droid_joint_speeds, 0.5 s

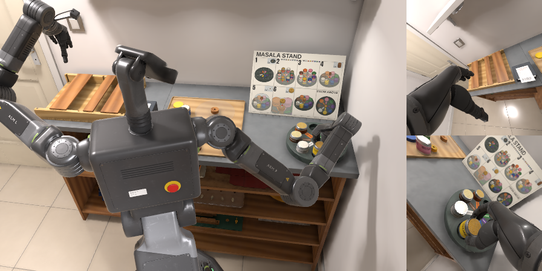R joints -35 41 75 89 77 -86 -47, 152 -679 81, 0 0 -100, 100 -2 0, 44, tips 15 16 124, 24 75 125, 6 75 125, -10 43 56, -22 42 51. L joints 111 45 -65 90 79 -102 41, 492 242 466, 1 0 -100, -100 2 -1, 96, tips 15 12 123, 21 -106 124, 4 -106 125, -13 -107 122, -28 -104 102. Torso joints 342. Base. Camera -759 -54 1053, 74 -12 -66, -20 -98 -5

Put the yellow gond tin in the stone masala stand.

[0.04, -0.05, -0.08, -0.05, -0.03, 0.07, -0.07, 0.70, 0.000, 0.000, 0.000, 0.000, 0.000, 0.000, 0.000, 0.000, 0.000, 0.000, 0.000, 0.000, 0.000, 0.000, 0.000, 0.00, 0.00, 0.00, 0.00, 0.00, 0.00, 0.00, 0.00, 0.000, 0.000, 0.000, 0.000, 0.000, 0.000, 0.000, 0.000, 0.000, 0.000, 0.000, 0.000, 0.000, 0.000, 0.000, 0.000, 0.000, 0.000, 0.000]
